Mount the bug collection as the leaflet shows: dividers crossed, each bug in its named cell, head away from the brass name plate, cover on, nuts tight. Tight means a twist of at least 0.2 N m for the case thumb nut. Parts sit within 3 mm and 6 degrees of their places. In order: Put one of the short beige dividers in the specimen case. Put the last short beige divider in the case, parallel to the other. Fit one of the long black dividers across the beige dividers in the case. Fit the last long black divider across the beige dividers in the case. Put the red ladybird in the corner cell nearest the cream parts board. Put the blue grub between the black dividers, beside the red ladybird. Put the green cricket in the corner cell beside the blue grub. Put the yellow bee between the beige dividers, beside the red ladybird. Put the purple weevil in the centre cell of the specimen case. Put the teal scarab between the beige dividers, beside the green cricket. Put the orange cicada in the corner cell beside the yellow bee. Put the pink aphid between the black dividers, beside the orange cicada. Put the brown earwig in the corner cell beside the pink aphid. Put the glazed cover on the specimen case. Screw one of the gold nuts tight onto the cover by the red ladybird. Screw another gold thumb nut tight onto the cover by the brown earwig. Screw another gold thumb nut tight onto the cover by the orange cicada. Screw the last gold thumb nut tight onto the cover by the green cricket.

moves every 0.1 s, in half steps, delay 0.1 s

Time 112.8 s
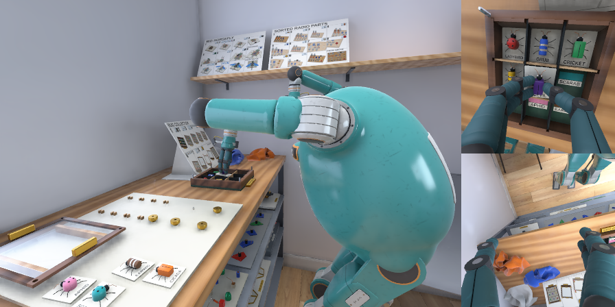C510 R580514546500600501448501414126t500425646i512574647m488574647e648483560 L491562493481597487528518594012t500515646i512487647m488486647e480500429

L494508497512500479500
L492508497510500481500
L496508498507500489500
L500510500
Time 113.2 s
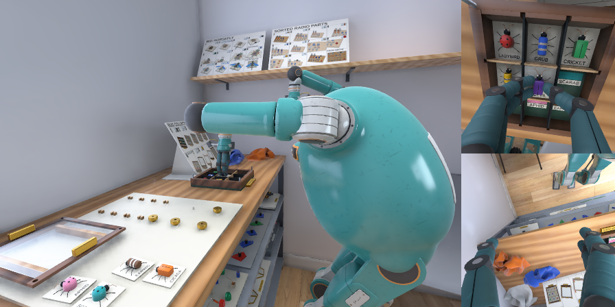C510 R580514546500600501448501414126t500425646i512574647m488574647e648483560 L490564492495600494529507595012t500515646i512487647m488486647e476503423

L500510500
L500510500
L500510500
L500510500
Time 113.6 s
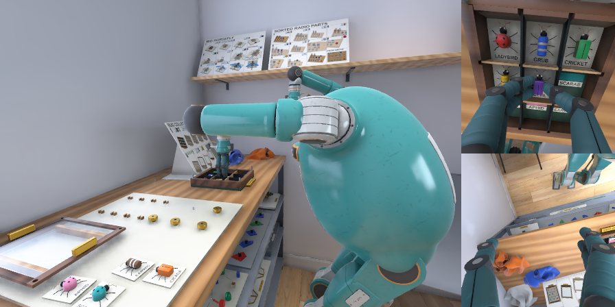C510 R580514546500600501448501414126t500425646i512574647m488574647e648483560 L490566492496600495529506595012t500515646i512487647m488486647e476505422

L500508500
L500500500
hold
hold
